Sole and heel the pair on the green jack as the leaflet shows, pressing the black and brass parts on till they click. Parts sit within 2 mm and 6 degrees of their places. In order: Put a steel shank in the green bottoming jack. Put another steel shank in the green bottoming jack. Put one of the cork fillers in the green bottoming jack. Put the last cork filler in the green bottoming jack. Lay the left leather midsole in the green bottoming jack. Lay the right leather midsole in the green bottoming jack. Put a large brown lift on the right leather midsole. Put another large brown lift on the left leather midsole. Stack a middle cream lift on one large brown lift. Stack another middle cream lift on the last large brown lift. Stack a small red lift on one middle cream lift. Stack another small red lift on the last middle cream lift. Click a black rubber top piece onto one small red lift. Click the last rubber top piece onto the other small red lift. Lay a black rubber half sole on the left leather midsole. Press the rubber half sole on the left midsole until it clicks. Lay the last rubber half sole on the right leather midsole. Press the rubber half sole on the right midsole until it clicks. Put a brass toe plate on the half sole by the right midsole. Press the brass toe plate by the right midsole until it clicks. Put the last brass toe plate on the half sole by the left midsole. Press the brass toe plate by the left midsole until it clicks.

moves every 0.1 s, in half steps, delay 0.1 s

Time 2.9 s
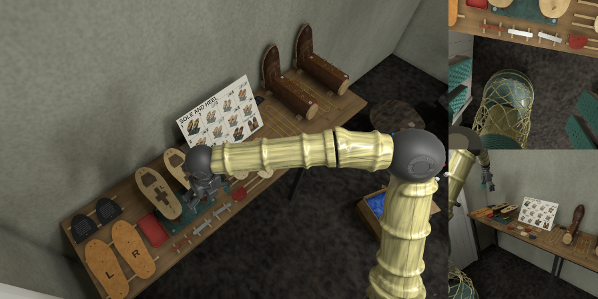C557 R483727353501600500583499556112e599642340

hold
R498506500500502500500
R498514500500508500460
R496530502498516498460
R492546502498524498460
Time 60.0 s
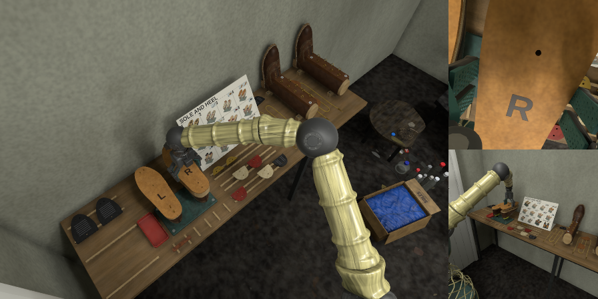C557 R455779408500600500576500565100e562678377

R498504500
R498508498
R500512498
R500512500
R500516500500502500500
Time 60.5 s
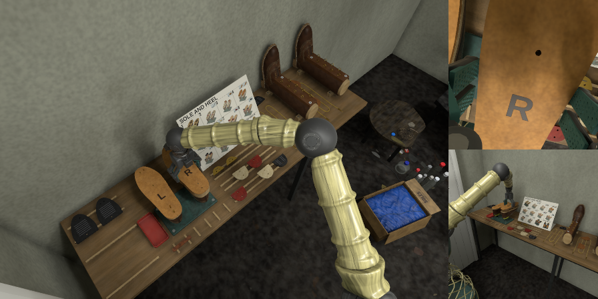C557 R455782408500600500576500565100e561679377

R500522498
R500526498
R500524498
R500516498
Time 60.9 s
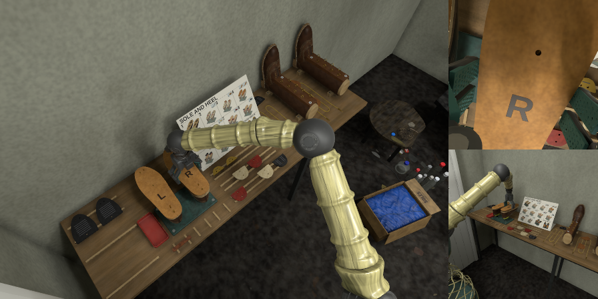C557 R455786408500600500576500564100e560680377

R500508498
hold
hold
R500500498500500500510
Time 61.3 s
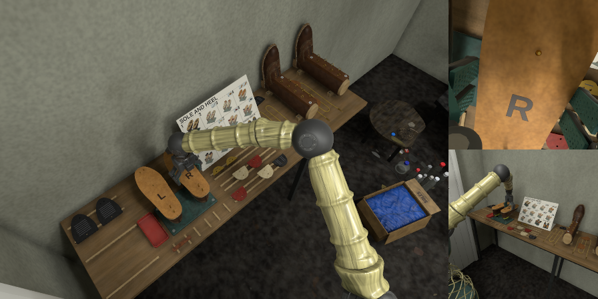C557 R455788408500600500576500564100e560681378

R500500498500500500507
hold
hold
hold
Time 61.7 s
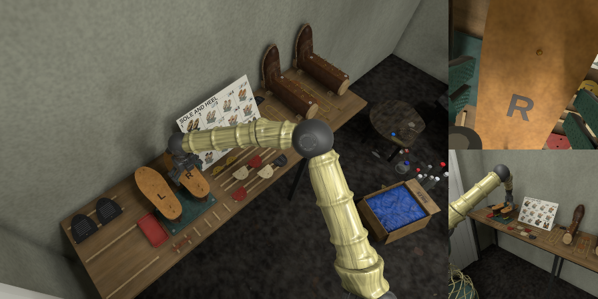C557 R455788408500600500576500565107e560681378

hold
R500496500
R500484500500498498500
R500474500500494498500
R504468504500484500500e516498505
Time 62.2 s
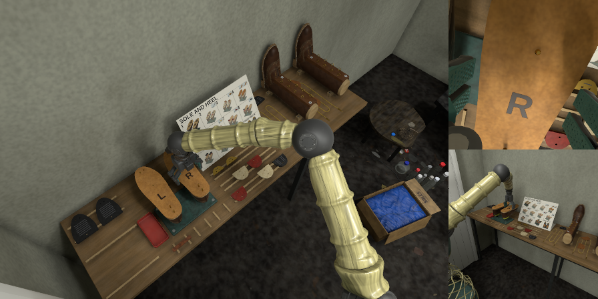C557 R455786408500600500575500566107e560680377

R510468512500474500460e523504513
R519476521498468498460e525508515
R523484527498464498460e525512517
R525488529500462498500e527516519
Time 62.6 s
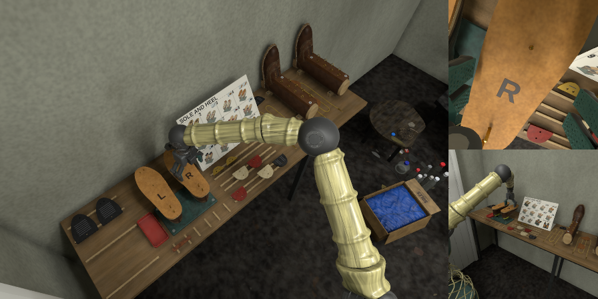C557 R458780413501600499558500581107e565682380

R525488529500462498500
R525490529500462498500
R525492529500462496462
R523494527500462496500
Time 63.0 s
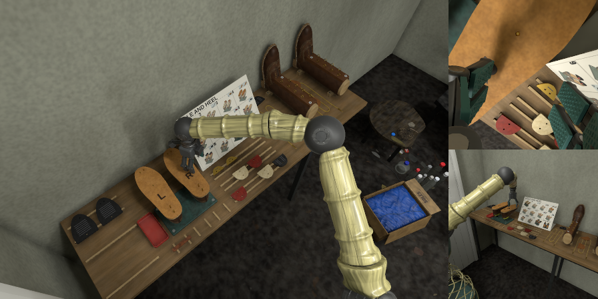C557 R464778419503600499532500595066e571684384

R523494527500464498500
R523496529500464498500e523518517
R525496529500462498500
R527498531500462496500
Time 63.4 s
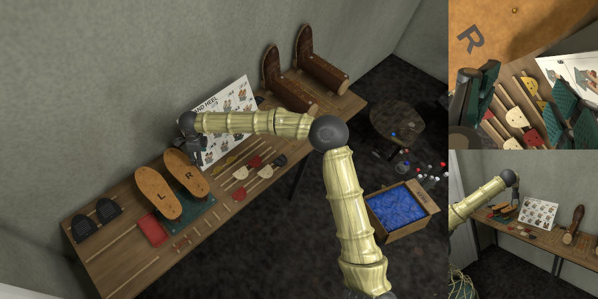C557 R469777425505600500505500600063e575688387

R525498529502464498500
R523498527502470498500
R519498521500476498500
R513500515500484498500
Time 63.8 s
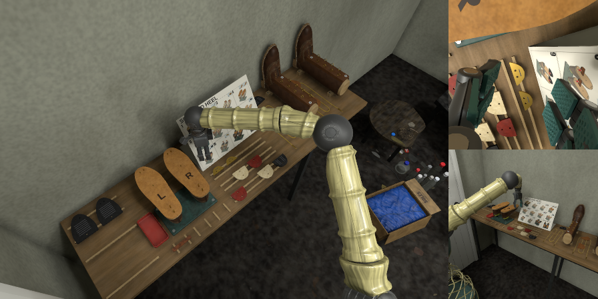C557 R474777431506600501482500598063e579690389

R506500510502490498500
hold
hold
hold
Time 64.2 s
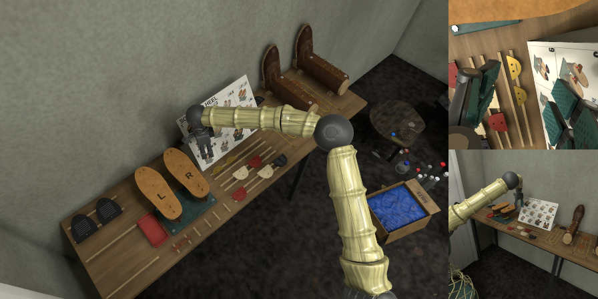C557 R475777433507600502477500597063e579690389

R500500500
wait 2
B501500498
B502500491
B504500482
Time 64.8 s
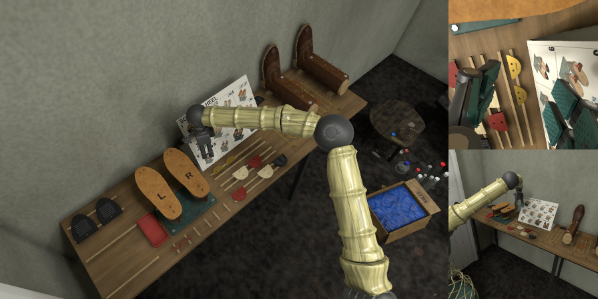C557 R477777434507600502478500598063e580690389

B507500472
R504500502 B510500462
R504500502 B512500453
B514499446
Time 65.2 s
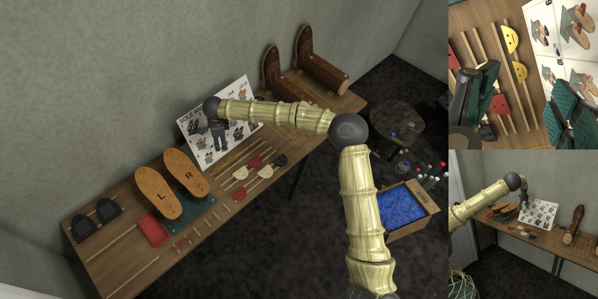C557 R498777446508600501489500599063e596690390

B516499438
R502498500 B518499432
B519499428
R502500500 B520499423
